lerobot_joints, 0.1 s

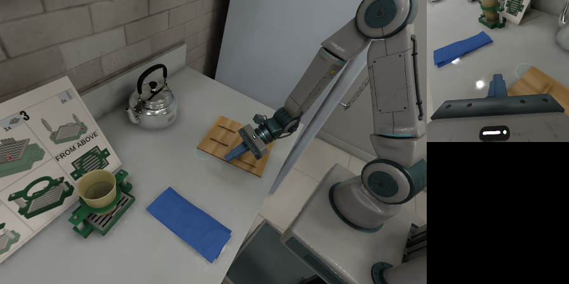R joints 18 36 14 141 104 46 3, 443 145 55, 31 76 -57, 93 -38 1, 0. Torso joints 588. Camera 228 601 646, 37 -58 -73, -73 -67 16
{"j1.pos": 17.6, "j2.pos": 35.6, "j3.pos": 14.4, "j4.pos": 140.5, "j5.pos": 104.2, "j6.pos": 45.7, "j7.pos": 2.5, "grip.pos": 0, "t1.pos": 587.9}

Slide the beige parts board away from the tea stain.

{"j1.pos": 17.6, "j2.pos": 35.5, "j3.pos": 14.4, "j4.pos": 140.5, "j5.pos": 104.4, "j6.pos": 45.6, "j7.pos": 2.5, "grip.pos": 0, "t1.pos": 587.9}
